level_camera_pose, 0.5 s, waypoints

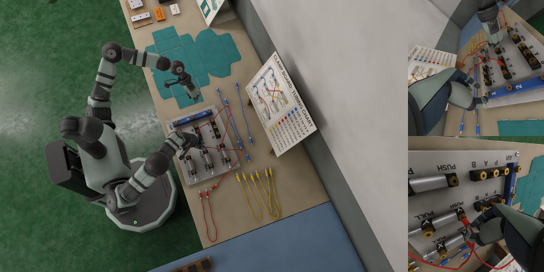R -59 1513 484, 70 66 -26, -31 61 73, 7, tips 13 22 105, 14 47 102, 5 36 63, -8 34 55. L -114 1426 717, 0 100 0, -73 0 68, 13, tips 12 -21 104, 13 -58 105, 6 -37 62, -9 -34 56. Base. Camera 2408, -4 94 34, 100 4 0
R485878371570566474469561573007t500500500i500500500m500500500r500500500 L471856429500600500427500568013t500500500i500500500m500500500r500500500 B500500500

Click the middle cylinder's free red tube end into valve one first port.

R485882370570567474469561573023i498533504 L472857429499600500427500568014r500500499 B500499500
